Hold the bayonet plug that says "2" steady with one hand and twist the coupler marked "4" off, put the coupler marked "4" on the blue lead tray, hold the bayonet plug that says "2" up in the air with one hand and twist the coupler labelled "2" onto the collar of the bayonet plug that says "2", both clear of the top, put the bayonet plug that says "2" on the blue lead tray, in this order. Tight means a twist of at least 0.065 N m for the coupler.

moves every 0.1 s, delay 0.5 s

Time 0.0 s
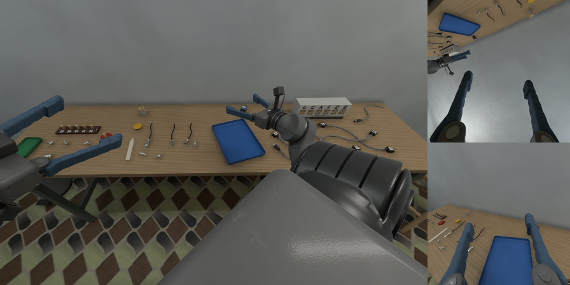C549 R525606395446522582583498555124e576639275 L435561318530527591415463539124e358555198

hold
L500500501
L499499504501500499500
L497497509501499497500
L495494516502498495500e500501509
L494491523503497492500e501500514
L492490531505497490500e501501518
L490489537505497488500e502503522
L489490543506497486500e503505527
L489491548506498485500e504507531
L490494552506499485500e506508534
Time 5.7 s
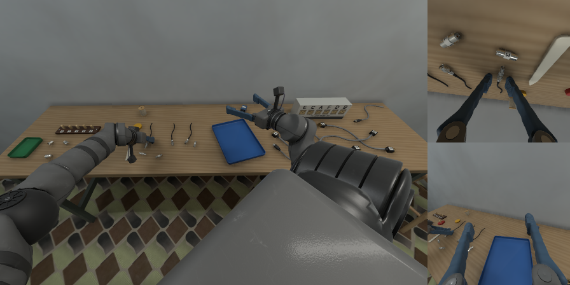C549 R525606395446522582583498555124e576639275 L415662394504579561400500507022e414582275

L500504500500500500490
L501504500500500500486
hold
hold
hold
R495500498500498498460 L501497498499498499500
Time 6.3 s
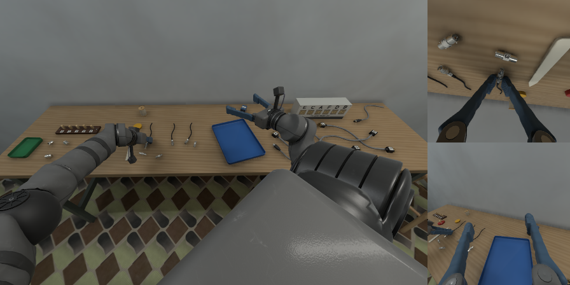C549 R525606395446522582583498555124e576639275 L414662394504579561400500507014e414582276

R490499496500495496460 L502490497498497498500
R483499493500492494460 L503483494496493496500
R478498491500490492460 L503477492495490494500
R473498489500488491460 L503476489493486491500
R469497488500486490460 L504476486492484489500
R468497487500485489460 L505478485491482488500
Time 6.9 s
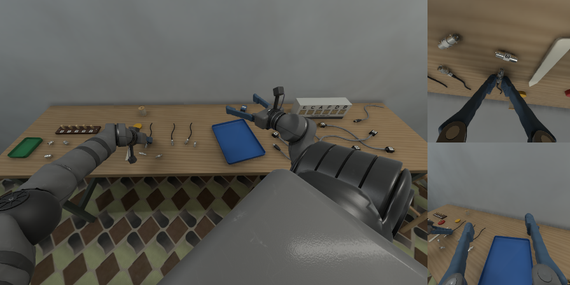C549 R523606395445523581582497557121e577639276 L415661394504579561400501505013e413581275

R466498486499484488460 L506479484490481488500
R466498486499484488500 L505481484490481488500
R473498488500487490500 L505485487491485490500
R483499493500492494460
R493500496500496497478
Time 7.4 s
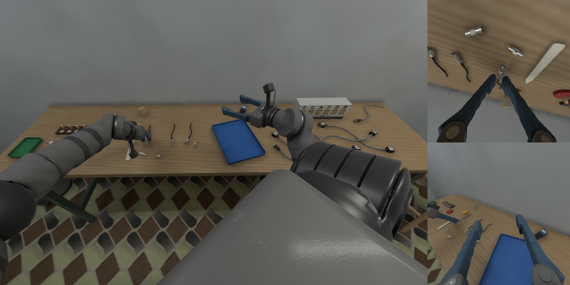C549 R513605391436529571571487569084e585634283 L416652390503584555402512487003e407571275

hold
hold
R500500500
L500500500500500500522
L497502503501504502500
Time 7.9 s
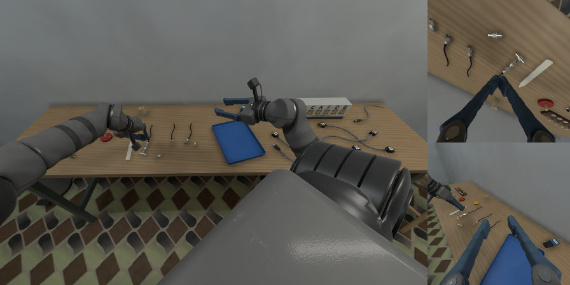C549 R504604387430538561558480579037e592628294 L418647385504588547408521468000e406566275

L495504506501508504500
L493508507502513507500
L494511507502517509500
L494515506503520511500
L495519506503521511500
L497522505503519510500
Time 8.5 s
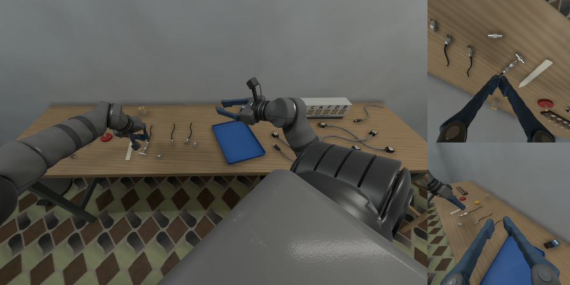C549 R504604386430538561558480579022e592628294 L417647386504588547407520470020e406566275

L497523504503517509500
L498523502502513507500
L499522502502509505500
L500519501501505503500
L499517500501503502500
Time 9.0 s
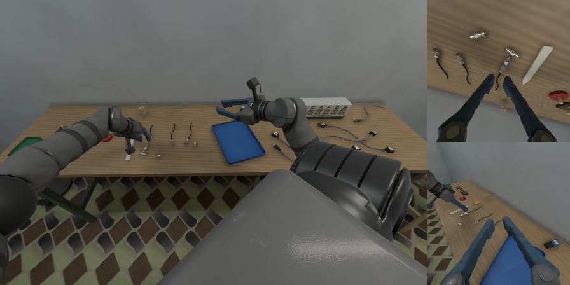C549 R504604386430538561558480579022e592628294 L415653388504587549400508496022e411572277

hold
L500506500
hold
hold
L500504501500500500490
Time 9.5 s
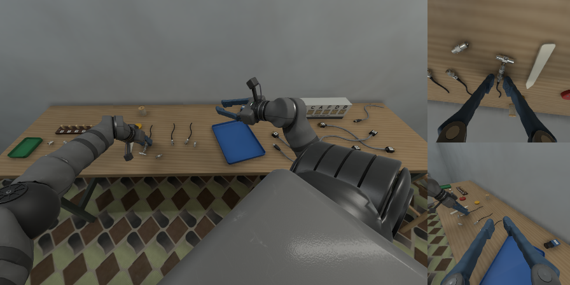C549 R504604386430538561558480579022e592628294 L415661389505587550400501508022e416579277

L500504501500500500490
L500504501500500500490
hold
L500504500500500500486
hold
hold
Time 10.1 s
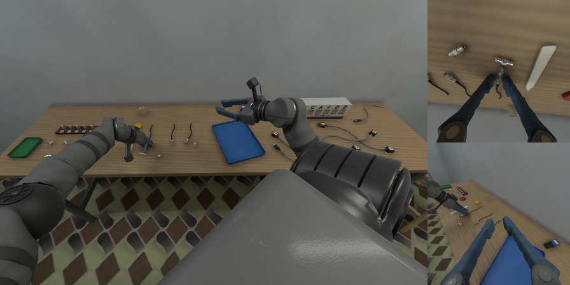C549 R504604386430538561558479579022e592628294 L414662389505587550400500509022e416579277

hold
hold
hold
R498501499499500501500 L501496500500498499500
R495501498497500501500 L503489499500496498500
R492501497495500502500 L506480499500493495500
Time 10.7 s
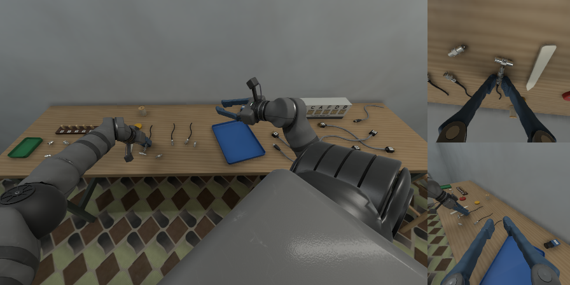C549 R504604387430538561558480579022e592628294 L414662389505587550400500509013e417579278

R491501496494499502500 L509473497500489493500
R489502496493499503500 L512471496500486490500
R487502496492499503500 L514471495500483488500
R485502495491499504500 L516472495500480487500
R484502494490499504500 L517474495500479486500
R483502494490499505500 L517475494500479486500
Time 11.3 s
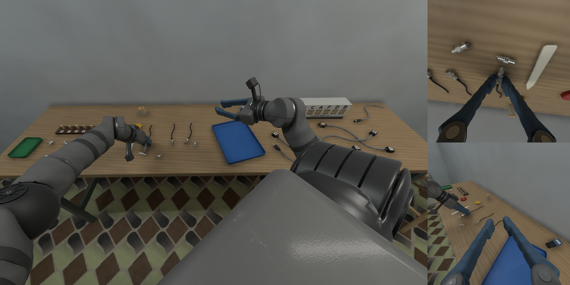C549 R502604386430539559558483580022e591628295 L416659389505586550400503505013e412575276

R482502493489499505500 L518477494500479486500
R481503493489499505500 L517477494500479486500
R480503493489499505500 L518479495499478486500
R480504493489499505500 L518479495499478486500
R480503494489499505500 L517480495500478486500
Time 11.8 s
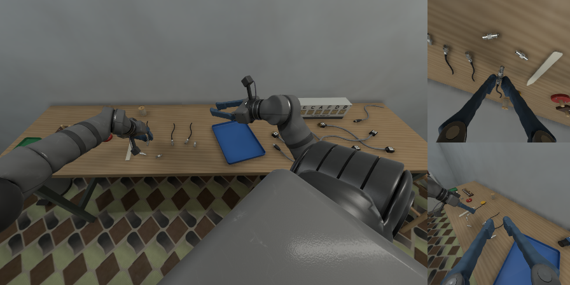C549 R497605384427542554557495582022e589628300 L421648387506585552404518480013e405566274

R480504494489498505500 L517481495500479486500
R479503494489498505500 L517481495500479486500
R479504494489498505500 L518482495500479486500
R478504493488499505500 L518482495500478486500
R478504494488499505500 L517483494500478486500
